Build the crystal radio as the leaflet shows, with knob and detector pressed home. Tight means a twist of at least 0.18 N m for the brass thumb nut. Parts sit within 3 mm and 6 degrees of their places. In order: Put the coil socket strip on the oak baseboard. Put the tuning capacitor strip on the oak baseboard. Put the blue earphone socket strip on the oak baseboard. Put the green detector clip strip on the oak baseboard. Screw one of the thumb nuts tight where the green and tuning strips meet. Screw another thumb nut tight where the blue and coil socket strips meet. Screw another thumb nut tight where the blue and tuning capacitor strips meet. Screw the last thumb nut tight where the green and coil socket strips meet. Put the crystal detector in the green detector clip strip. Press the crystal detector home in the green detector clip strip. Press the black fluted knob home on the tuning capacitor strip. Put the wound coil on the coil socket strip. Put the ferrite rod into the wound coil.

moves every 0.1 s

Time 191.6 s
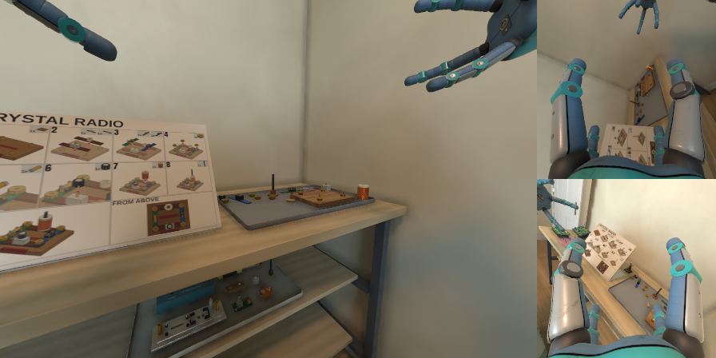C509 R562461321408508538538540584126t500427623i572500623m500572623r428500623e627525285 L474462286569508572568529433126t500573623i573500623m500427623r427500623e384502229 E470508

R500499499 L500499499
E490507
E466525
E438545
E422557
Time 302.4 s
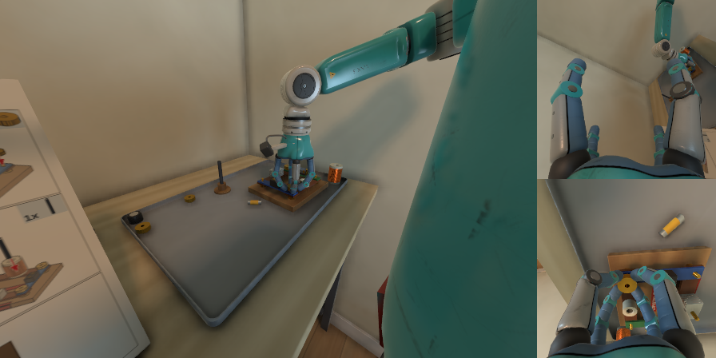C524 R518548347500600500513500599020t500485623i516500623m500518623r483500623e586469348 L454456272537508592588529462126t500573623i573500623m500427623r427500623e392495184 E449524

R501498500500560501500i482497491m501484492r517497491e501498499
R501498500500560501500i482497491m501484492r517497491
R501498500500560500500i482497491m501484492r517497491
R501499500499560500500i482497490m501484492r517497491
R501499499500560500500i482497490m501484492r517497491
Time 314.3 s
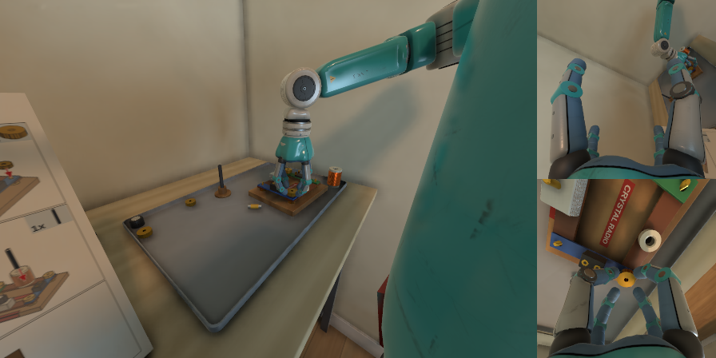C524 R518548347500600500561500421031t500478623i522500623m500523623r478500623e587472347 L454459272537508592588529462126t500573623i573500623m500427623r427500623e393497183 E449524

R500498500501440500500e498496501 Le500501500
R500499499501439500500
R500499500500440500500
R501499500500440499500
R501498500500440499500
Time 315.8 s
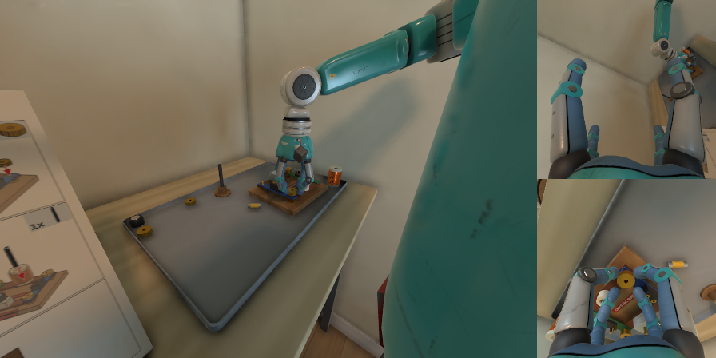C524 R518548347500600500424500565031t500478623i522500623m500523623r478500623e586470347 L454458272537508592588529462126t500573623i573500623m500427623r427500623e393497183 E449524

R501504499500439500500
R501506500500450500500
R501503500501475500500
hold
hold
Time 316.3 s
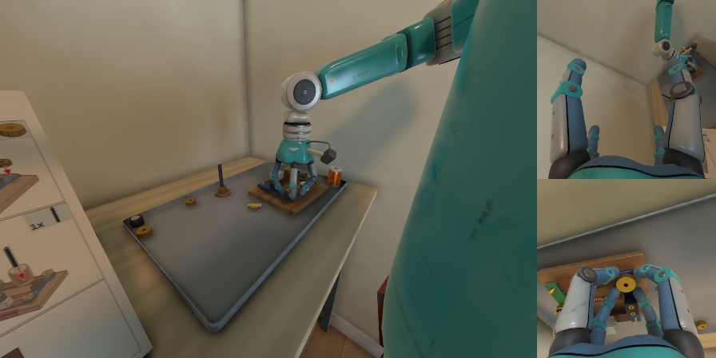C524 R518550347500600500401500514031t500478623i522500623m500523623r478500623e586470348 L454458272537508592588529462126t500573623i573500623m500427623r427500623e393497183 E449524

hold
Rt500505500i496500500m500494499r504500500
Rm500494499
Rm500495500
Rt500504500i496500500m500496500r504500500
Rt500499500i496500500m500501500r499500500
Rt500503499i497500499m500495498r504500499
Rt500507496i492500496m500489495r510500495
Rt500510496i490500495m500486494r514500494
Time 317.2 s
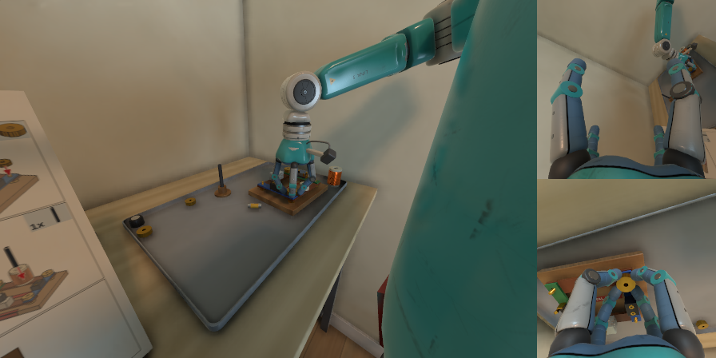C524 R518550347500600500401500514022t500483623i517500623m500518623r481500623e586470348 L454458272537508592588529462126t500573623i573500623m500427623r427500623e393497183 E449524

R500499500500511500500i490500495r512500494
R500499500499534500500t500508496m500488494
R500499499499552500500r511500495
R500499499500559500500
R501498499500560500500e500499500
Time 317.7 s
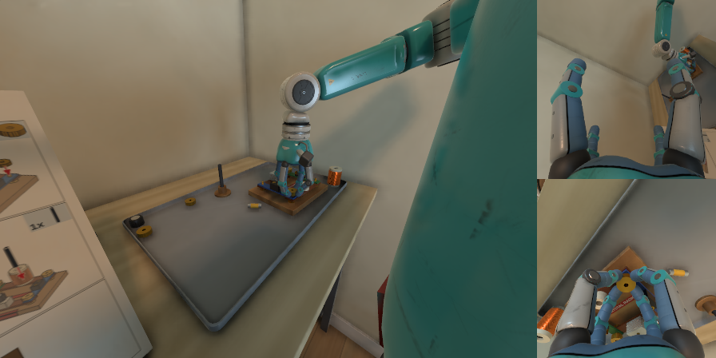C524 R518550347500600500431500572020t500483623i516500622m500517623r482500622e586472348 L454458272537508592588529462126t500573623i573500623m500427623r427500623e393497183 E449524

R501498499500560500500
R501499499500560500500t500508496i490500495m500487494r512500495
R500499499500560501500i491500495m500488494r511500495
R500499499499560501500i490500495m500487493r512500494
R501498499499560500500t500507497i491500496m500488494r511500495
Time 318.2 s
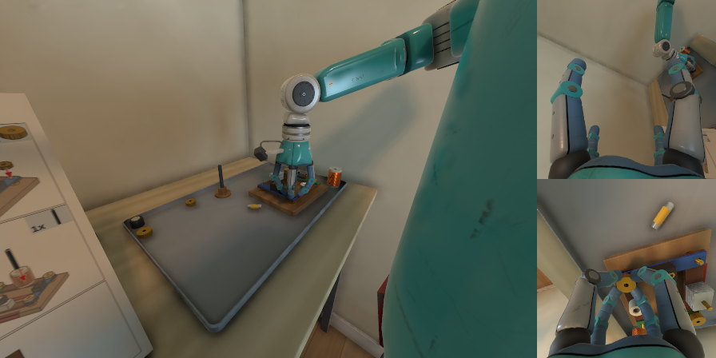C524 R518551347500600500534500594020t500484622i516500622m500517623r482500622e587473347 L454459272537508592588529462126t500573623i573500623m500427623r427500623e393498183 E449524

R500498499500560500500t500509496i489500495m500486493r513500494
R500499499500560500500t500510495i487500493m500484492r514500493e499499500
R500498498500560500500t500511494i485500492m500482491r516500492
R500498498500560500500
R500499498500561500500
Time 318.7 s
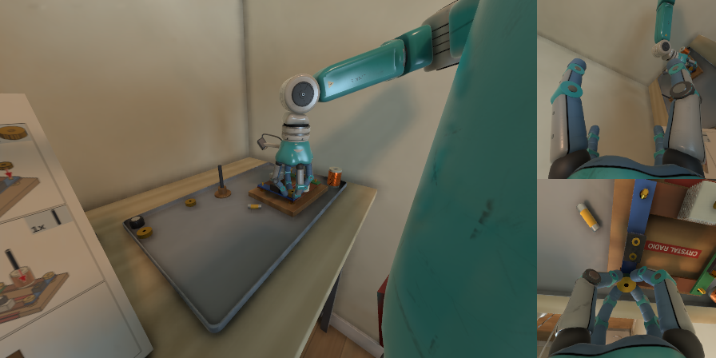C524 R518551347501600500599499511020t500484622i516500622m500517622r483500622e586473347 L454459272537508592588529462126t500573623i573500623m500427623r427500623e393498183 E449524

R500498499500560500500
R500498499500560500500
R500498499500560501500
R500498499500560501500
R500498499500560500500
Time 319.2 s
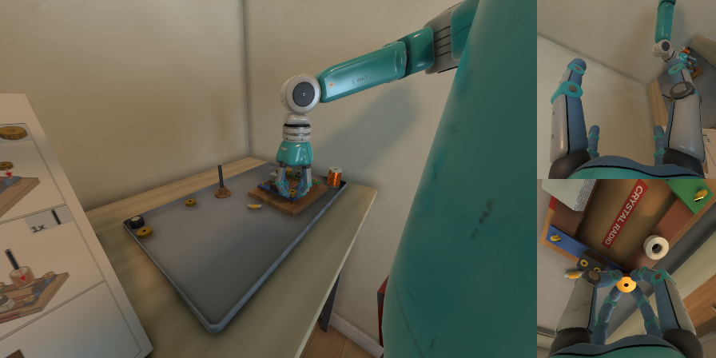C524 R518551347500600499553499415020t500484622i516500622m500517622r483500622e587474347 L454459272537508592588529462126t500573623i573500623m500427623r427500623e393498183 E449524

R499499499500560500500e499500501
R499499499500560500500
R500498499500560500500
R500499499500560500500
R500499500500560500500t500509496i488500494m500486493r513500494
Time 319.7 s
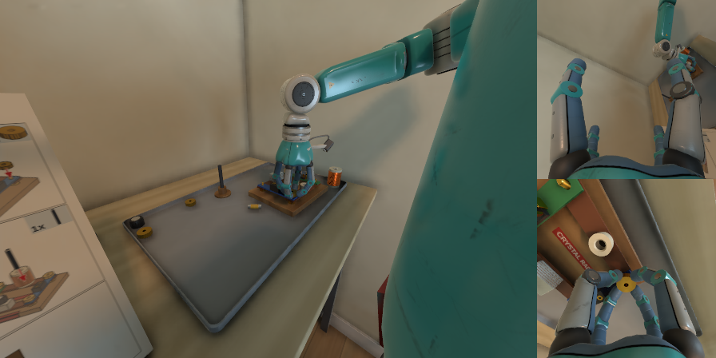C524 R518551347501600500447500415020t500483622i516500622m500517622r483500622e587475347 L454459272537508592588529462126t500573623i573500623m500427623r427500623e393498183 E449524

R500498500500560500500t500508496i490500495m500488494r511500495
R500498500500549500500t500508497i491500496m500488495r510500496
R500499500500526500500
hold
hold
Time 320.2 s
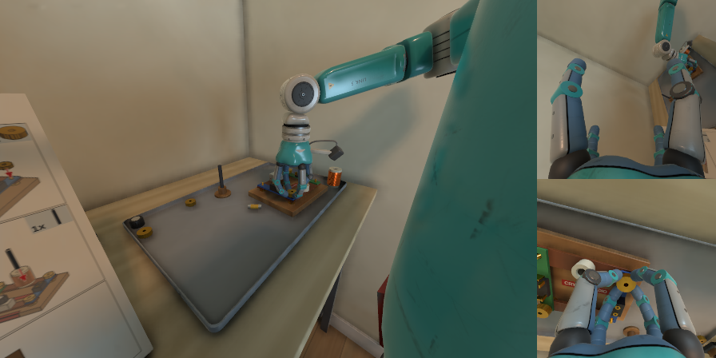C524 R518551347501600499406500466020t500483623i516500622m500517623r482500622e587476347 L454459272537508592588529462126t500573623i573500623m500427623r427500623e393498183 E449524

Rt500507497i492500497m500490496r508500497
Rt500502499i497500499m500496499r503500499
Rt500499500i501500500m500501500r499500500
Rt500498500i502500500m500502500r498500500
Rt500497500i503500500m500503500r497500500
Rt500497500r497500500
Rm500502500r499500500
Ri501500500m500502500r499500500
Rt500499500i502500500
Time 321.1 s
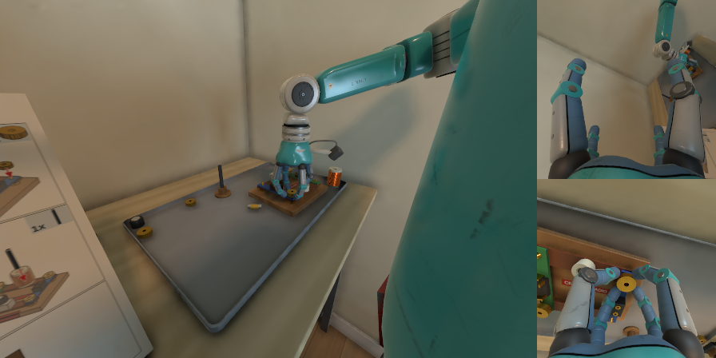C524 R518551347501600499406500466029t500479623i520500623m500521623r479500623e587476347 L454459272537508592588529462126t500573623i573500623m500427623r427500623e393498183 E449524

R500495499r499500500
R500491499500497500500t500499500m500501500
R501492500501478501500
R501496500501455501500
R500499500500443500500
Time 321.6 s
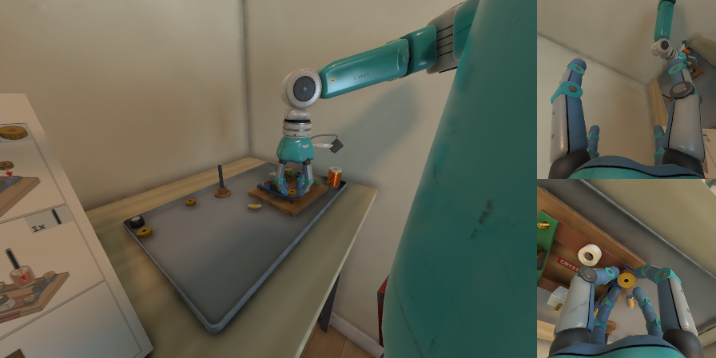C524 R518549347500600500430500429031t500478623i522500623m500522623r478500623e588474347 L454459272537508592588529462126t500573623i573500623m500427623r427500623e393498183 E449524

R500499500500440500500
R500499500501440500500e499495500 Le500501500
R501499499501440500500
R501498499501440500500
R501499500501440500500
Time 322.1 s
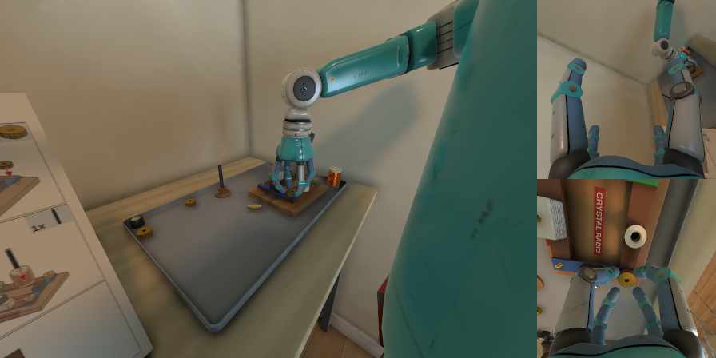C524 R518549347499600500533500405031t500478623i522500623m500522623r478500623e588473347 L454459272537508592588529462126t500573623i573500623m500427623r427500623e393498183 E449524

R501499500501440499500
R500499500500440499500
R500499499500440500500
R500499499500440500500
R501498500501440500500
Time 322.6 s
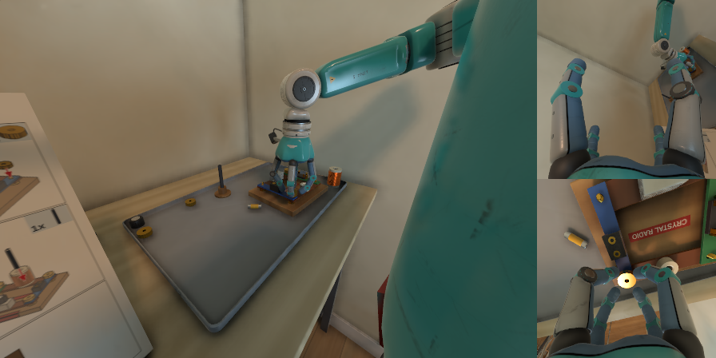C524 R518549347500600500599500488031t500478623i522500623m500522623r478500623e587473347 L454459272537508592588529462126t500573623i573500623m500427623r427500623e393498183 E449524

R500498500501440500500
R501499500501440500500
R501499499500440500500
R501499499500440500500e499496500
R500499500501441500500
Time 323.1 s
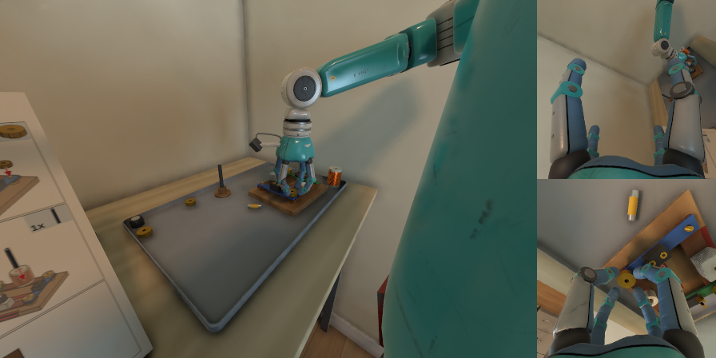C524 R518548347499600500554500584031t500478623i522500623m500522623r478500623e587471347 L454459272537508592588529462126t500573623i573500623m500427623r427500623e393497183 E449524

R500498500501440500500
R501498500501440499500
R501499500500440499500
R500499499500440500500
R500499499500440500500
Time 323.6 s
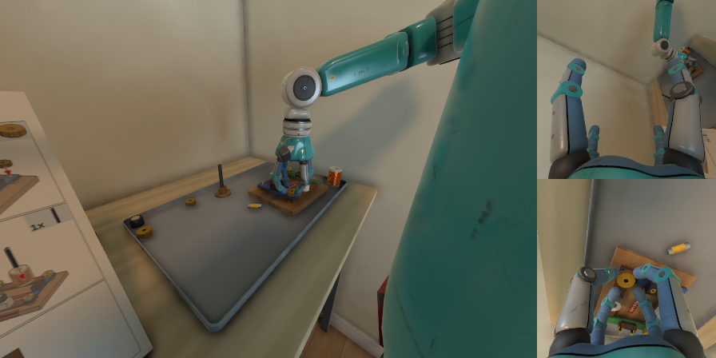C524 R518548347499600500449500586031t500478623i522500623m500522623r478500623e587471347 L454459272537508592588529462126t500573623i573500623m500427623r427500623e393497183 E449524

R501499500501440500500
R501502500501439500500
R500506500501443499500e496501502
R500505499500463499500
R500501500500485500500
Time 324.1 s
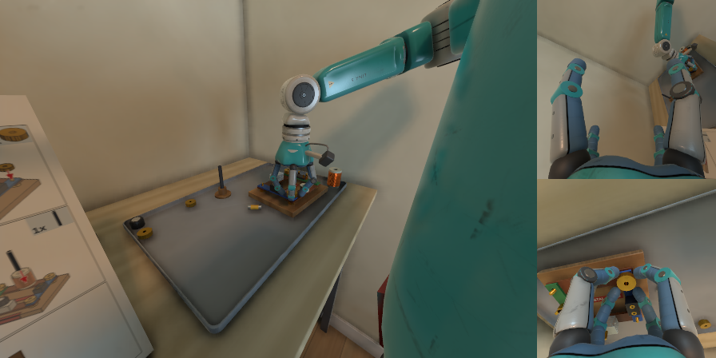C524 R518551347500600500401500515031t500478623i522500623m500522623r478500623e586471348 L454459272537508592588529462126t500573623i573500623m500427623r427500623e393498183 E449524

hold
hold
Rt500503500i498500500m500497500r503500500
Rt500505500i496500500m500495500r504500500
Rt500505500
Rt500505500i496500500m500495500r504500500
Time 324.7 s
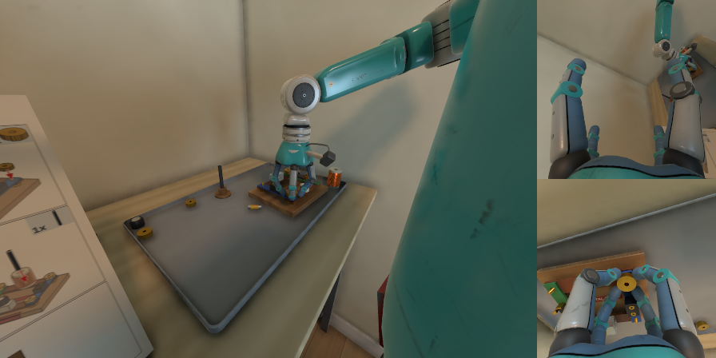C524 R518551347500600500401500514024t500481623i519500623m500519623r481500623e586471348 L454459272537508592588529462126t500573623i573500623m500427623r427500623e393498183 E449524

Rt500501500i496500500m500496500r504500500
Rt500503498i498500499m500496498r502500499
Rt500507496i491500496m500490495r509500496
Rt500512494i485500492m500484491r515500492
R500499499500503500500r514500493
R500498499500522500500t500509496i489500495m500488494r510500495
R500498499500545500500
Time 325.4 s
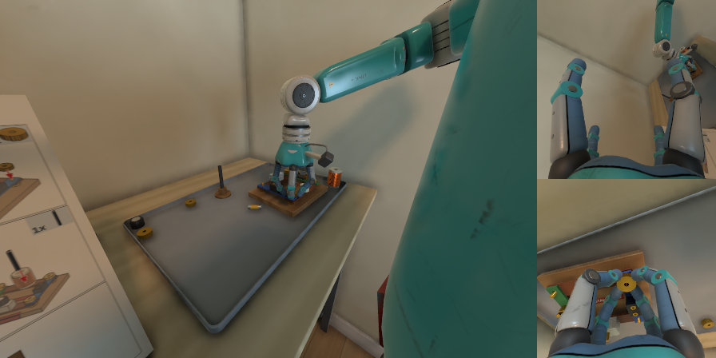C524 R518551347500600500404500527020t500483623i517500622m500517623r483500622e586472348 L454459272537508592588529462126t500573623i573500623m500427623r427500623e393498183 E449524

R500498499500557501500
R500498499500560501500
R500498500499560501500i489500495m500487494r512500495
R500498500499561500500i490500495m500488494r511500495
R500498499500560500500
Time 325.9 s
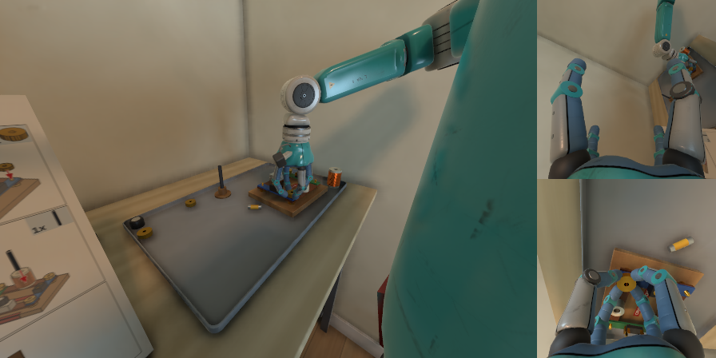C524 R518551347500600500479500598020t500483623i517500622m500517623r483500622e586473348 L454459272537508592588529462126t500573623i573500623m500427623r427500623e393498183 E449524

R500498499500560500500
R500498500500560501500
R501499500500561501500
R501498500500560501500e500498500 Le500500501
R501498500499560500500
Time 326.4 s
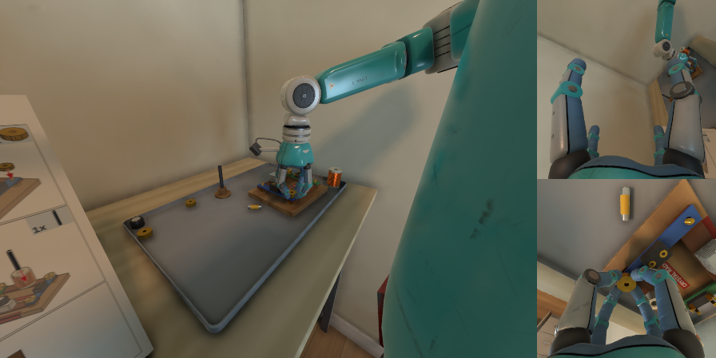C524 R518551347500600500578500562020t500483623i517500622m500517623r483500622e587474347 L454459272537508592588529462126t500573623i573500623m500427623r427500623e393498183 E449524

R500498500499561500500
R501499500500560500500
R501499500500560500500
R501498500500560500500i489500495m500487494
R501498500500560500500m500488495
